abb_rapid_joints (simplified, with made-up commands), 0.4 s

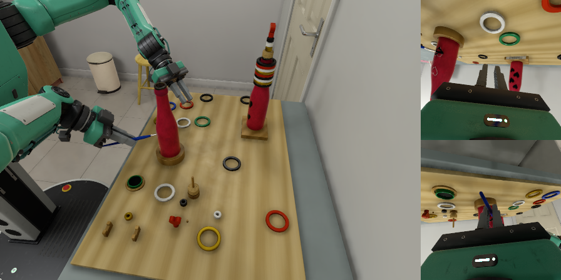R joints 100 22 -113 131 -142 74 -77, 494 2 81, 65 25 -72, -35 94 1, 8. L joints 105 56 -118 116 57 -25 42, 635 177 120, 60 -51 -61, 65 76 -1, 16. Torso joints 550. Base. Camera 763 -465 542, -5 73 -69, 100 8 1
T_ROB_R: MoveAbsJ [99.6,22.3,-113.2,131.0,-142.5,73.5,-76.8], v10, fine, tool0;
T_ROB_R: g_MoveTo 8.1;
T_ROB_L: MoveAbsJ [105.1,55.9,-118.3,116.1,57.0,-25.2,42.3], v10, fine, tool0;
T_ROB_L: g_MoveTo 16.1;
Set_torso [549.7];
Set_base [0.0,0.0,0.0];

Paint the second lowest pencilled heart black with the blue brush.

T_ROB_R: MoveAbsJ [100.4,23.3,-112.8,132.5,-141.8,74.1,-76.8], v30, fine, tool0;
T_ROB_R: g_MoveTo 0.1;
Set_base [0.0,-0.1,0.0];
